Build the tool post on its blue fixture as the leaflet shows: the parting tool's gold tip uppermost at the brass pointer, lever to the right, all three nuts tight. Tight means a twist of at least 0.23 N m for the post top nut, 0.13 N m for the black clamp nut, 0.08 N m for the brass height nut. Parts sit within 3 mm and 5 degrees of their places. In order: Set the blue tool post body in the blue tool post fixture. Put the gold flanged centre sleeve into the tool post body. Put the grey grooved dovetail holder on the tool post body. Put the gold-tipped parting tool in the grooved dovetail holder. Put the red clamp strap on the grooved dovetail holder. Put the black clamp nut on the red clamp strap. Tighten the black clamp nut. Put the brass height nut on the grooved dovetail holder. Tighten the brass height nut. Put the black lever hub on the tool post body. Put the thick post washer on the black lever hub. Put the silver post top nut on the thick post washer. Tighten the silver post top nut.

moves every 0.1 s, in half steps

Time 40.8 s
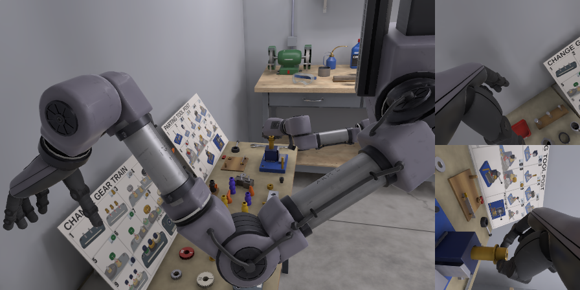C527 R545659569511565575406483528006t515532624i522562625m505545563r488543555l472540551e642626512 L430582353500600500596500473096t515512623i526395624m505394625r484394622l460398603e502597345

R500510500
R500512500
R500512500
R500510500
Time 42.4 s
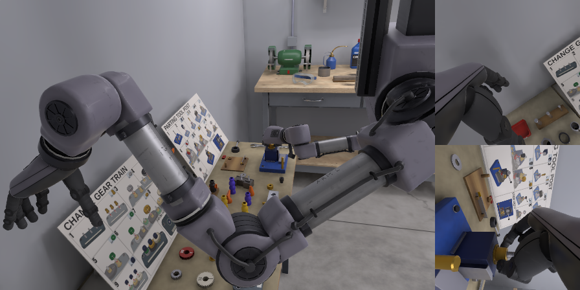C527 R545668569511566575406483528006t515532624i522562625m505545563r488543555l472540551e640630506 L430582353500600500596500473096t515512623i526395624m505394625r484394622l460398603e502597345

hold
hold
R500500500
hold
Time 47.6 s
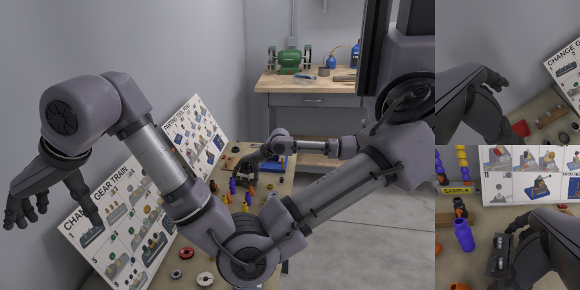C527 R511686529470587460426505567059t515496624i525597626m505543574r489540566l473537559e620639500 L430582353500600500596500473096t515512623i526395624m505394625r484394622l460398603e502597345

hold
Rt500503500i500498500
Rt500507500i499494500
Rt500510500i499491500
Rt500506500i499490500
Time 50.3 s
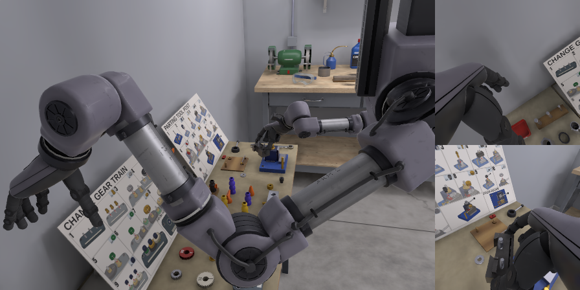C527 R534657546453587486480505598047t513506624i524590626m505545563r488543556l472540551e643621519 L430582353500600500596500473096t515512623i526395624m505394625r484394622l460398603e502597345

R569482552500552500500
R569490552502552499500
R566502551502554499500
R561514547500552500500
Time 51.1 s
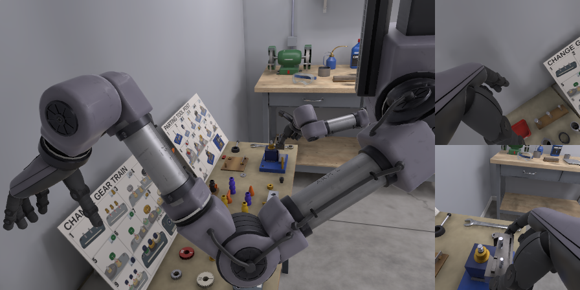C527 R556663563453587518543505590047t515506624i524590626m505545563r488543556l472540551e648616521 L430582353500600500596500473096t515512623i526395624m505394625r484394622l460398603e502597345

R503518505
R500504504500500500500
R500498500
hold
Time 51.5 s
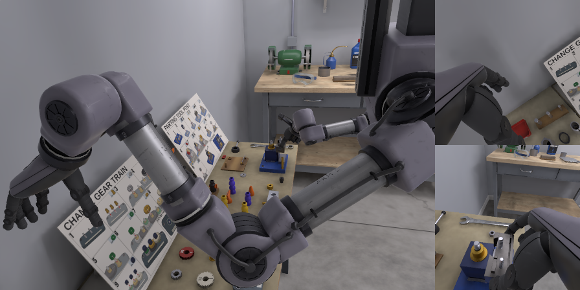C527 R556666564454587518545505589047t515506624i524590626m505545563r488543556l472540551e647618518 L430582353500600500596500473096t515512623i526395624m505394625r484394622l460398603e502597345

hold
hold
R500498500499500498500
R500502500
R500506500499500498500
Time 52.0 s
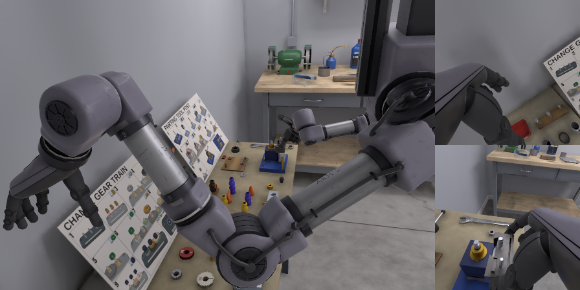C527 R556666563455587518545505589047t515506624i524590626m505545563r488543556l472540551e647619518 L430582353500600500596500473096t515512623i526395624m505394625r484394622l460398603e502597345

R500508500
R500508500
R501508502
R501508502
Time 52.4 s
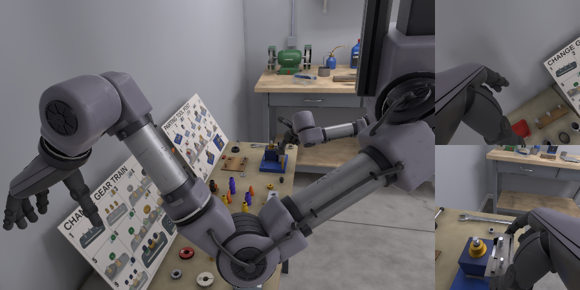C527 R556669563455588517545505589047t515506624i524590626m505545563r488543556l472540551e647621516 L430582353500600500596500473096t515512623i526395624m505394625r484394622l460398603e502597345

R500508500
R500508500
R500508500
R500506500
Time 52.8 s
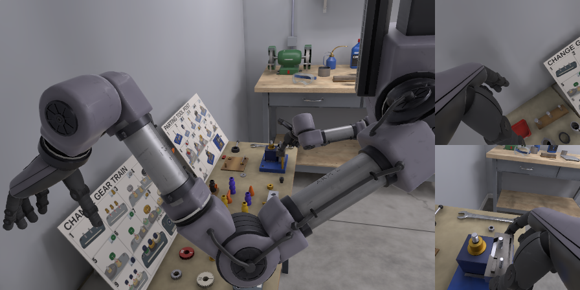C527 R556671563455588517545505589047t515506624i524590626m505545563r488543556l472540551e646623514 L430582353500600500596500473096t515512623i526395624m505394625r484394622l460398603e502597345

R500506500
R500508500
R501510502
R500508500
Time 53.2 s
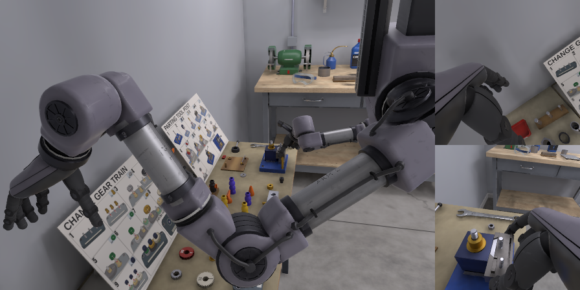C527 R556673563455588517545505589047t515506624i524590626m505545563r488543556l472540551e645624512 L430582353500600500596500473096t515512623i526395624m505394625r484394622l460398603e502597345

R500506500
R500506500
R500508500
R500508500
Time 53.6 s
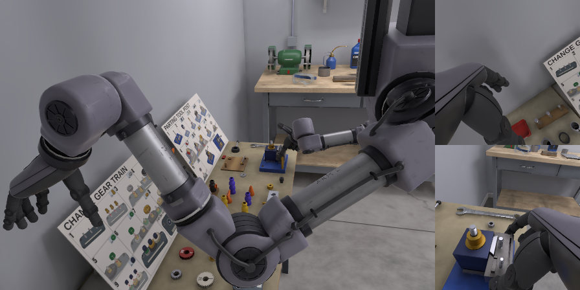C527 R556676563455588518545505589047t515506624i524590626m505545563r488543556l472540551e645626510 L430582353500600500596500473096t515512623i526395624m505394625r484394622l460398603e502597345

R500508500
R501506502
R500504500
hold
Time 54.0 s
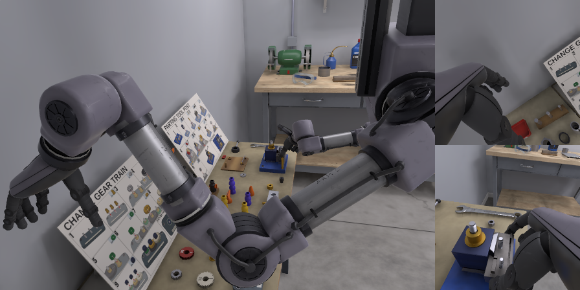C527 R556677563455588518545505589047t515505624i524590626m505545563r488543556l472540551e645627509 L430582353500600500596500473096t515512623i526395624m505394625r484394622l460398603e502597345

hold
R500496500
hold
hold
hold
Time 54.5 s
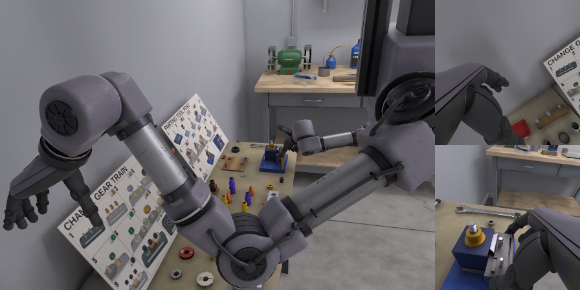C527 R556677563455588518545505589047t515506624i524590626m505545563r488543556l472540551e645627509 L430582353500600500596500473096t515512623i526395624m505394625r484394622l460398603e502597345

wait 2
R499500503500502500500t502516500i498484500
Rt501500500i500499500
R500500500t501500500i500501500
Rt501500500i500501500
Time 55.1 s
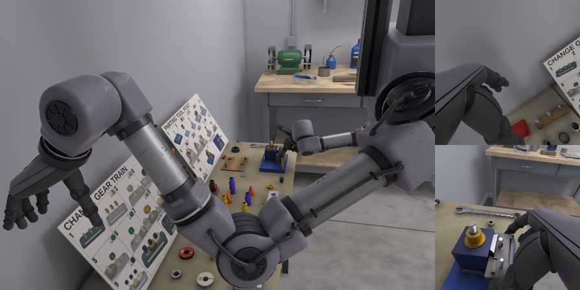C527 R556677564455588518546505589050t514503624i525591626m505545563r488543556l472540551e644627509 L430582353500600500596500473096t515512623i526395624m505394625r484394622l460398603e502597345

Rt501500500i500501500
R500498500i500501500
R500494500t500496500i500504500m500500501
R500486500t500493500i500505500m500499505r500498504l500499504
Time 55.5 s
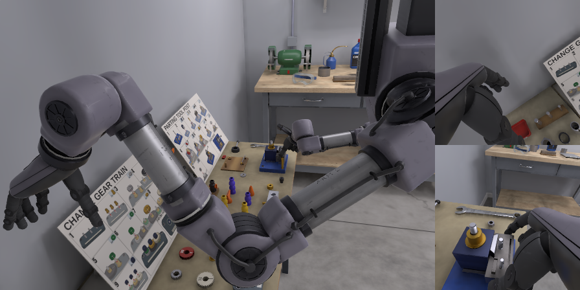C527 R556676563455588518546505589054t515501624i525595626m505545563r488543556l472540551e644627509 L430582353500600500596500473096t515512623i526395624m505394625r484394622l460398603e502597345

R501478502500498500500t500495500i500503500m500499506r500499505
R501470502t500499500i500499500m500500506r500499505l500499505
R500462500m500500506r500499505l500499505
R499454498i500498500m500499505r500499505
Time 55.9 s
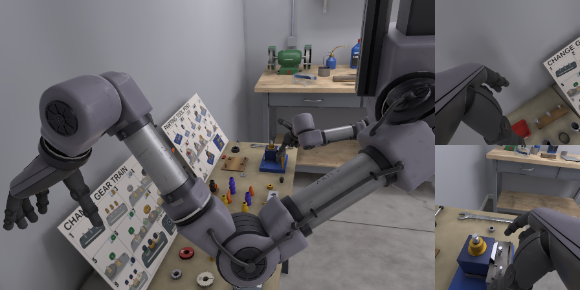C527 R556669563455588518545505589056t515498624i525595626m505544571r489541563l473538557e646623514 L430582353500600500596500473096t515512623i526395624m505394625r484394622l460398603e502597345

R500458500r500499504l500499503
R501466502m500500502
R500480500m500500501
hold
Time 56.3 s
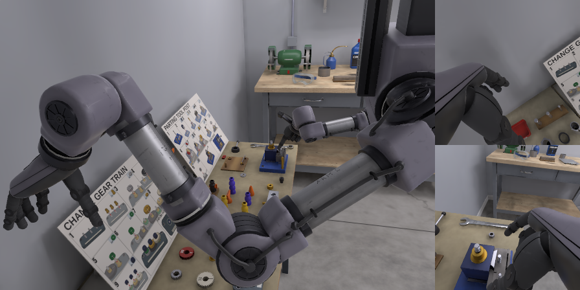C527 R556663564455588518545505589056t515498624i525594626m505544574r489540566l473537559e647617521 L430582353500600500596500473096t515512623i526395624m505394625r484394622l460398603e502597345

hold
hold
B500499500
B501492500
B502478500
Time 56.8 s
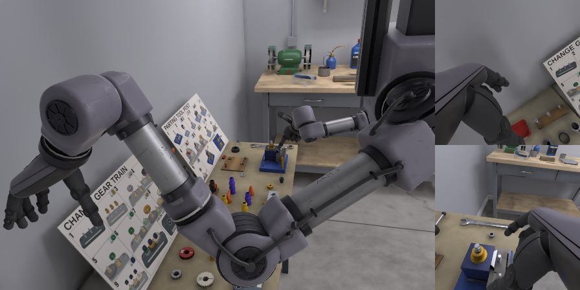C527 R556664564455588518545505589056t515498624i525594626m505543574r489540566l473537559e648617522 L430582354500600500596500473096t515512623i526395624m505394625r484394622l460398603e502597346

B503463500
B505450500
B506442500
B506439500
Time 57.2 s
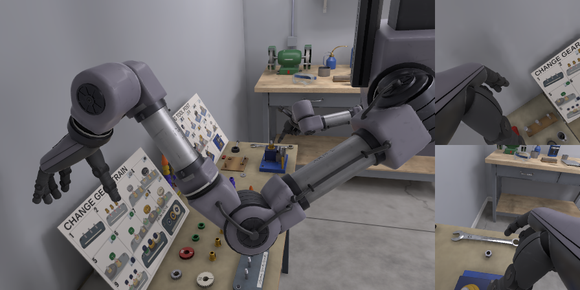C527 R560663583455588518545505589056t515498624i525594626m505543574r489540566l473537559e651617540 L433582372500600500596500473096t515512623i526395624m505394625r484394622l460398603e505597364

B505442500
B505450500
B504462500
B502476500
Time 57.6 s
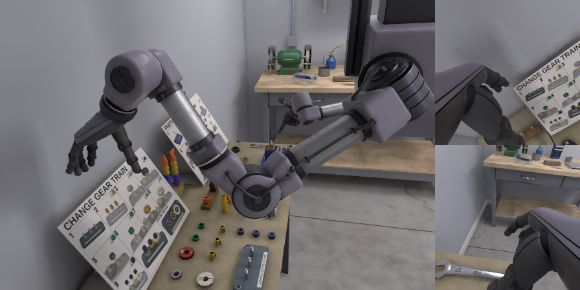C527 R564663605455588518545505589056t515498624i525594626m505543574r489540566l473537559e655617561 L437582394500600500596500473096t515512623i526395624m505394625r484394622l460398603e509597386

hold
hold
hold
hold
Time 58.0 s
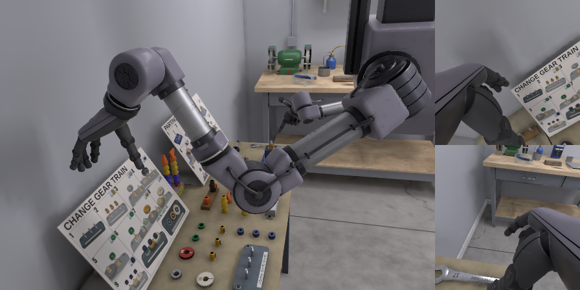C527 R564663606455588518545505589056t515498624i525594626m505543574r489540566l473537559e655617563 L438582396500600500596500473096t515512623i526395624m505394625r484394622l460398603e510597388

hold
hold
Rt506503500i500498500
Rt506518501i499488501
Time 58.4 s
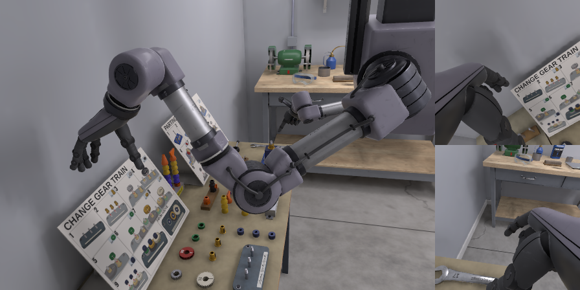C527 R564663606455588518545505589053t518500624i525593626m505543574r489540566l473537559e655617563 L438582396500600500596500473096t515512623i526395624m505394625r484394622l460398603e510597388

Rt504524501i499488501
Rt501523501i499489501
Rt501518499i499490500
Ri499490500
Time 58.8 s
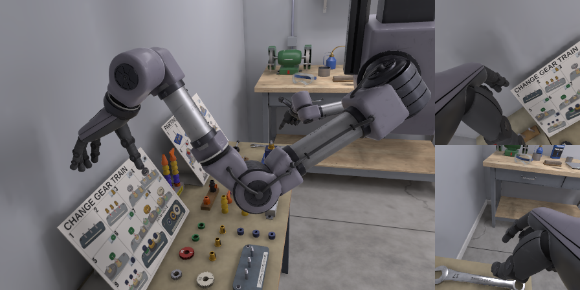C527 R564663606455588518545505589018t521528625i523577627m505543574r489540566l473537559e655617564 L438582396500600500596500473096t515512623i526395624m505394625r484394622l460398603e510597388

Ri499490499
Ri499491499
Ri499491499
Ri499493499
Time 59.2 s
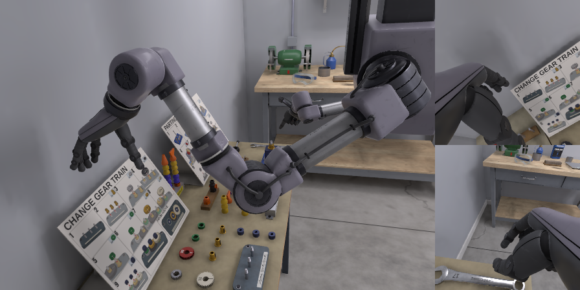C527 R564663606455588518545505589009t521531624i522567626m505543574r489540566l473537559e655617564 L438582396500600500596500473096t515512623i526395624m505394625r484394622l460398603e510597388

hold
Ri500498500
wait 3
R499500498
hold
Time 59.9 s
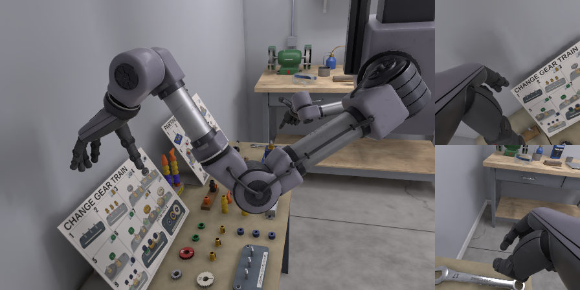C527 R564663606455588518545505589007t521531624i522562625m505543574r489540566l473537559e655617563 L438582396500600500596500473096t515512623i526395624m505394625r484394622l460398603e510597388

hold
hold
R493490497498490497500
R483482492499476494500
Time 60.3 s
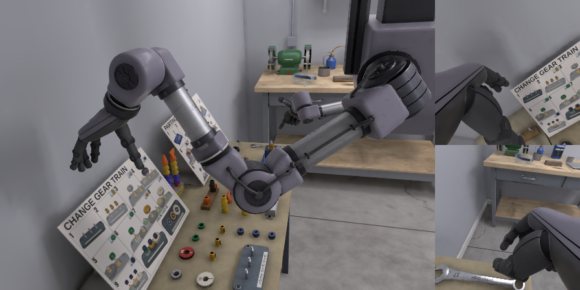C527 R563663606455588516543505590007t521531624i522562625m505543574r489540566l473537559e655616565 L438582396500600500596500473096t515512623i526395624m505394625r484394622l460398603e510597388

R467482485498460489500
R451488474498446485500
R437492466498436482500
R428496462500432481500
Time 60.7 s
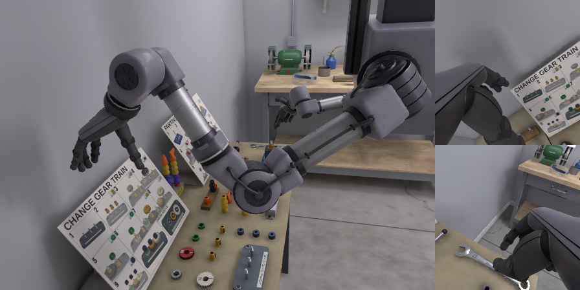C527 R554660600462592500508503600007t521531624i522562625m505543574r489540566l473537559e653614568 L438582396500600500596500473096t515512623i526395624m505394625r484394622l460398603e510597388

R426502459503434482500
R422504456505432481500
R424508455507432481500
R422512456511430484500
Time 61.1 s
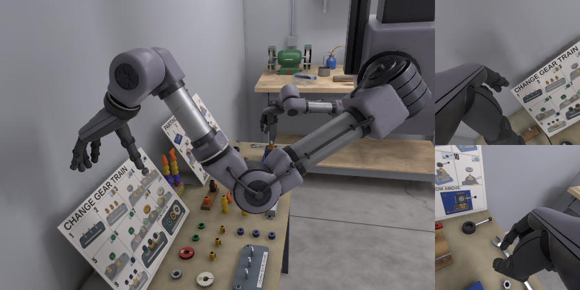C527 R539661591478597488461503592007t521531624i522562625m505543574r489540566l473537559e639628559 L438582396500600500596500473096t515512623i526395624m505394625r484394622l460398603e510597388

R426516456512432485500
R426520456512432485500
R426526456516432488500
R429532457517432490500
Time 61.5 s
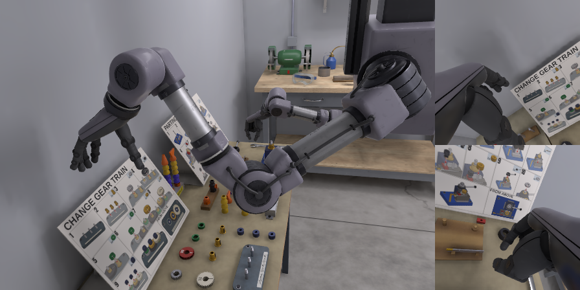C527 R524665582494599491422501563007t521531624i522562625m505543574r489540566l473537559e621638547 L438582396500600500596500473096t515512623i526395624m505394625r484394622l460398603e510597388

R443536460515438493500
R457534472514450496500
R473536483511466498500
R485532491506480499500
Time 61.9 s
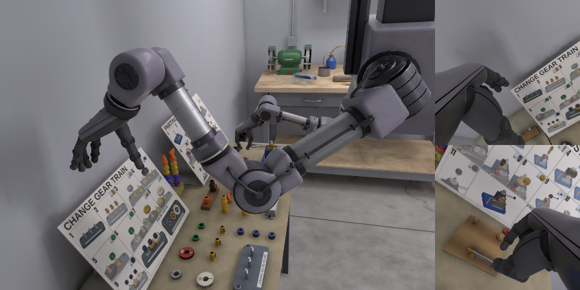C527 R514673576500600499405500531007t521531624i522562625m505543574r489540566l473537559e611641540 L438582396500600500596500473096t515512623i526395624m505394625r484394622l460398603e510597388

R495522496
R500508500500498500500
hold
hold
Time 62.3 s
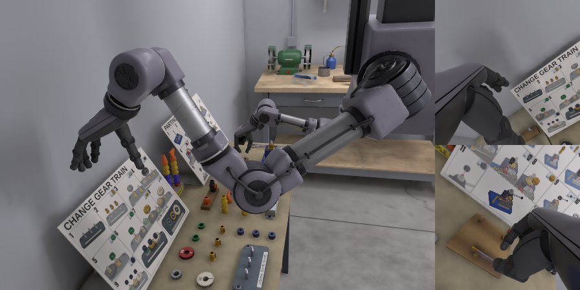C527 R514675576500600500404500527007t521531624i522562625m505543574r489540566l473537559e610641539 L438582396500600500596500473096t515512623i526395624m505394625r484394622l460398603e510597388

R500512500
R500526500
R502536499
R502540499
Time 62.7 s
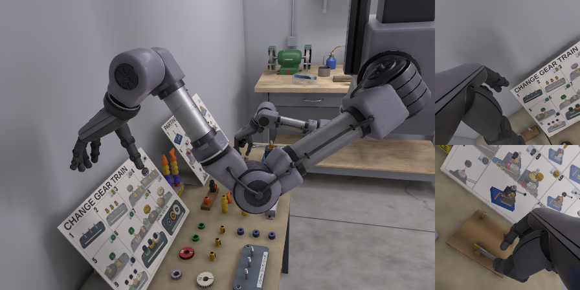C527 R514680576500600500404500527007t521531624i522562625m505543574r489540566l473537559e611641538 L438582396500600500596500473096t515512623i526395624m505394625r484394622l460398603e510597388

R500534500
R500524500
R498512501
R500504500
